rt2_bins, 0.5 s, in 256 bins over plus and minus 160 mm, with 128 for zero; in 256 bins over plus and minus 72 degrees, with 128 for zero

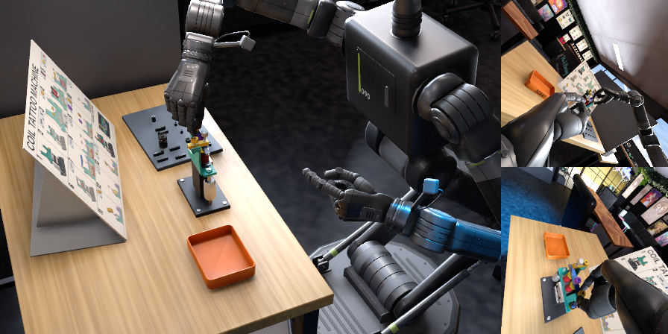R 541 -26 1017, -1 0 -100, 72 70 -1, 1, tips 15 35 123, 16 59 124, 6 43 70, -10 41 63, -21 40 57. L 335 199 996, 0 -99 13, -100 0 -2, 0, tips 33 -78 95, 29 -110 121, 6 -40 64, -10 -38 59, -22 -38 54. Base. Camera 916 1040 1798, -34 -71 -62, -90 43 0

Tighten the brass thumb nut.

0 128 128 128 128 128 30 254 129 129 128 128 125 127 128 128 125 128 129 125 128 128 126 128 128 128 128 128 128 255 128 128 128 128 128 128 128 128 128 128 128 128 128 128 128 128 128 128
